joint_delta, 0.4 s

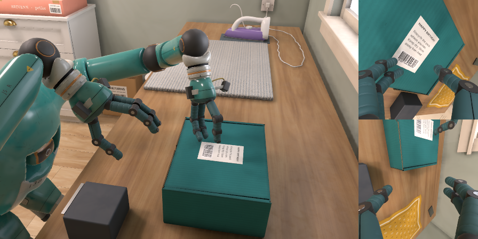R joints 142 77 -55 125 85 -99 73, 517 -148 1009, 70 7 -71, 71 7 70, 99, tips 0 -59 145, 12 58 147, -12 57 147. L joints 131 50 -56 76 -87 88 6, 651 25 924, 26 -37 -89, 56 -69 46, 63, tips 0 38 146, 12 -46 146, -12 -36 147. Torso joints 231. Base. Camera 733 -637 1382, -20 83 -53, 97 23 0

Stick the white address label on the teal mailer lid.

R500500500500500500500501t500499501i500500500m500500500 L518545525520534543478537t500521500i500488501m500478500
